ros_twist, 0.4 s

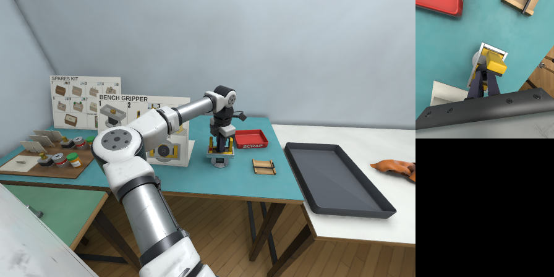R 732 244 944, 0 1 -100, -52 -86 0, 12. Base. Camera 246 42 1389, 70 38 -61, 48 -88 0

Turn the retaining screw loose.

twist: {linear: {x: -0.001, y: 0.000, z: 0.000}, angular: {x: 0.01, y: 0.00, z: 1.70}}
gripper: {position: 0.000}
cmd_vel: {linear: {x: 0.000, y: 0.000}, angular: {z: 0.000}}
